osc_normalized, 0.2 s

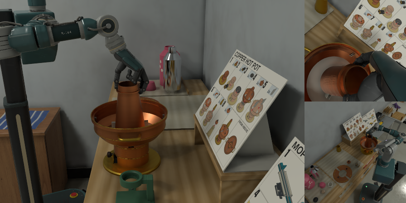R 277 -531 293, -20 8 -98, 91 -35 -21, 66, tips 15 7 124, 25 88 125, 6 89 125, -11 42 56, -22 42 51. Base. Camera -63 -1535 623, 37 86 -34, 92 -40 -1

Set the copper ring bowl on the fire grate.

[0.003, -0.004, -0.032, 0.000, 0.000, 0.000, -0.08, 0.000, 0.000, 0.000, 0.000, 0.000, 0.000, 0.000, 0.000, 0.000, 0.000, 0.000, 0.000, 0.000, 0.000, 0.000, 0.000, 0.000, 0.000]
